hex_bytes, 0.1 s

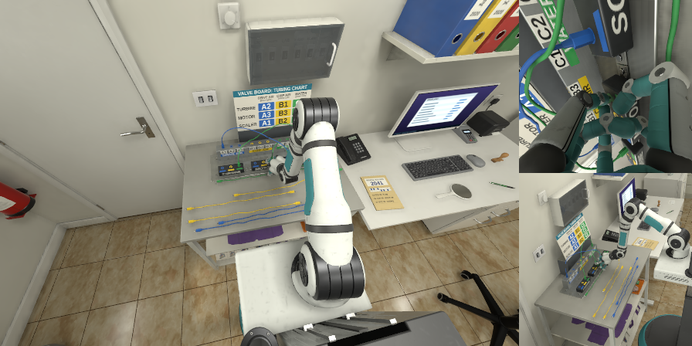R 80 836 702, -22 55 81, -87 26 -41, 15, tips 0 -4 145, 26 -8 108, 16 21 108, -10 12 146, 20 7 93. Base. Camera 1732, 0 81 59, 100 0 0

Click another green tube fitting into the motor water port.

800800800800800800EC6800800800800800800800800800800800800800800800800800800
